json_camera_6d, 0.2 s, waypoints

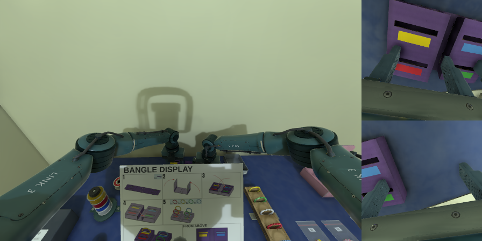R 127 276 638, -3 85 52, 97 14 -18, 109. L -31 251 665, 7 87 49, 97 4 -22, 64. Base. Camera 603, 0 -86 -51
{"right": {"position": [0.127, 0.276, 0.638], "rotation": [0.222, -0.503, 0.835, 0.975, 0.138, -0.176], "gripper": 0.109}, "left": {"position": [-0.031, 0.251, 0.665], "rotation": [0.212, -0.496, 0.842, 0.974, 0.042, -0.221], "gripper": 0.064}, "base": [0.000, 0.000, 0.000]}

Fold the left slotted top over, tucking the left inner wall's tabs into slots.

{"right": {"position": [0.126, 0.286, 0.642], "rotation": [0.223, -0.496, 0.839, 0.975, 0.111, -0.193], "gripper": 0.110}, "left": {"position": [-0.034, 0.252, 0.670], "rotation": [0.212, -0.496, 0.842, 0.975, 0.046, -0.219], "gripper": 0.064}, "base": [0.000, 0.000, -0.001]}
